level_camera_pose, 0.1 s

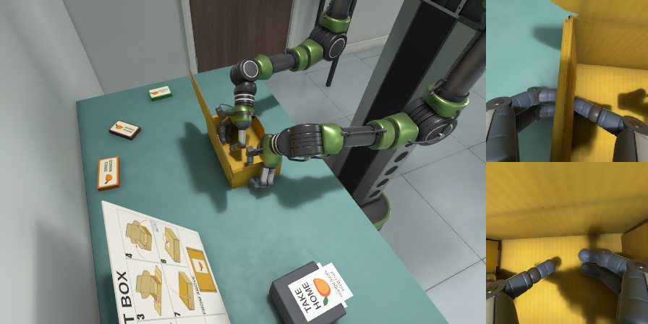R -34 698 617, -36 88 -31, -42 15 90, 31, tips 0 -24 130, 12 23 130, -12 26 134. L 35 700 493, -45 87 -18, -36 1 93, 16, tips 0 16 127, 12 -17 129, -12 -18 128. Base. Camera 714, 2 78 62, 100 -2 0
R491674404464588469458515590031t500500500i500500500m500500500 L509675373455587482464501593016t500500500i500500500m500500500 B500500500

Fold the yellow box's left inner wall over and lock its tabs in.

R491676404464588468458515589036m500510504 L509675373455587482464501593000t500492497i500504499m500505499
